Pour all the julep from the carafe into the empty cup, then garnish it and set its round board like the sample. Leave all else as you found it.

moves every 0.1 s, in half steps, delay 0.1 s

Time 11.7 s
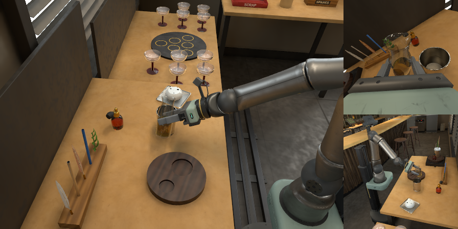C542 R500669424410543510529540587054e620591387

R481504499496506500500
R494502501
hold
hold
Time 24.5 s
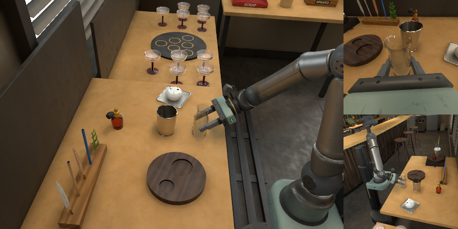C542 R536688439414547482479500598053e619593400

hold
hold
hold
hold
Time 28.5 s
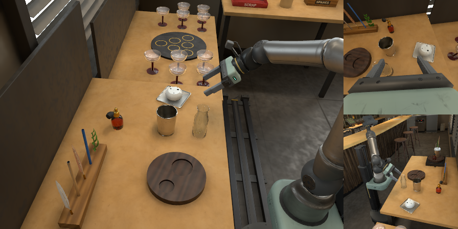C542 R539661466426567506511503599091e625591389

R449542581498522485504e462514580
R452550579497522483500
R458558576497522483500
R459566566500520484500
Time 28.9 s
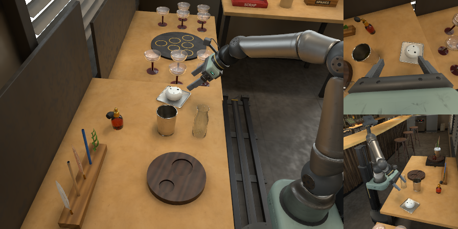C542 R528671483437576515527503596095e616595406

R465568556500520484500
R475556541500516488500
R485542527501510493500
R495522512500506496500
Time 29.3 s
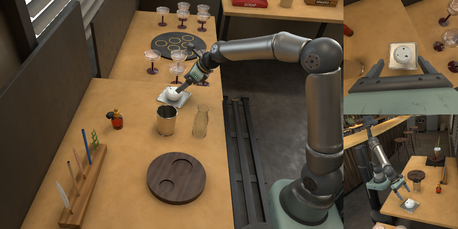C542 R522683493446581522538500593095e607600415

R497508504
hold
hold
hold
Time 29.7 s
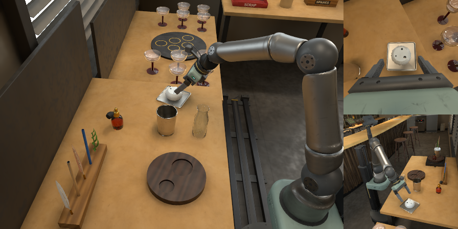C542 R522684493447582523539500592095e606600416

hold
hold
hold
hold
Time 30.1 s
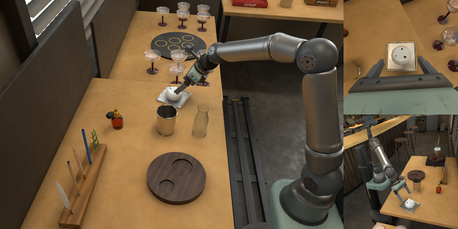C542 R522684493447582523539500592095e606600416

hold
hold
hold
hold
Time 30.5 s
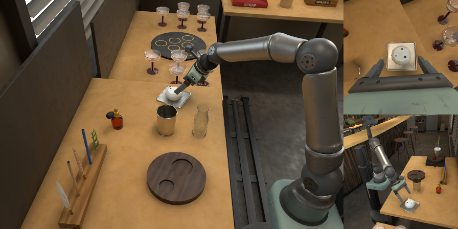C542 R522684493447582523539500592095e606600416

hold
hold
hold
hold
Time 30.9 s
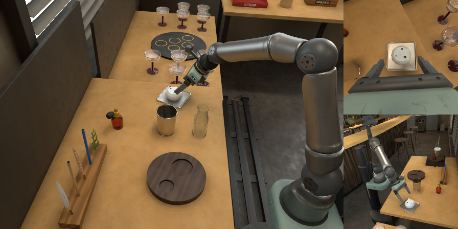C542 R522684493447582523539500592095e606600416

hold
hold
hold
hold
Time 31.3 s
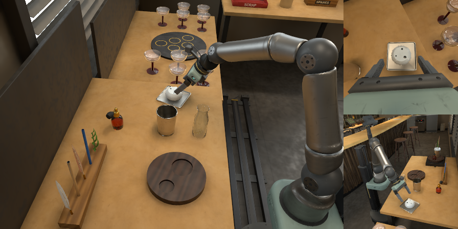C542 R522684493447582523539500592095e606600416

hold
hold
hold
hold
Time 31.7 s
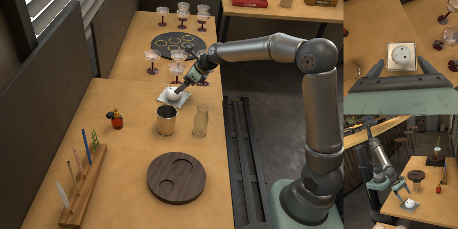C542 R522684493447582523539500592095e606600416

hold
hold
hold
hold
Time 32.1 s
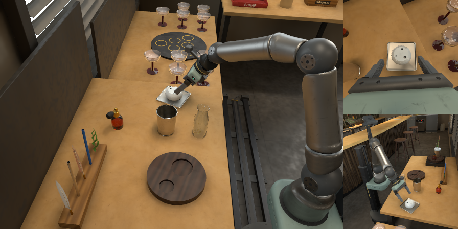C542 R522684493447582523539500592095e606600416

hold
hold
hold
hold
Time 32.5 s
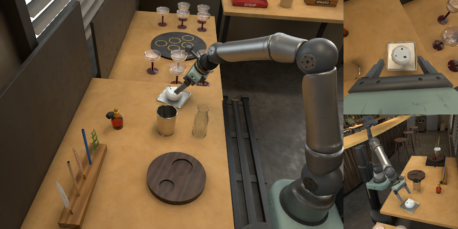C542 R522684493447582523539500592095e606600416

hold
hold
hold
hold
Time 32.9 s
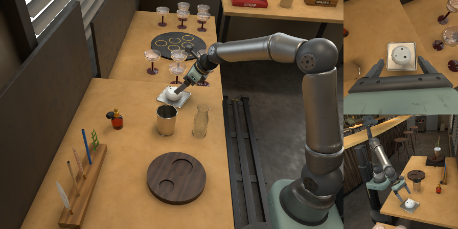C542 R522684493447582523539500592095e606600416

hold
hold
hold
hold
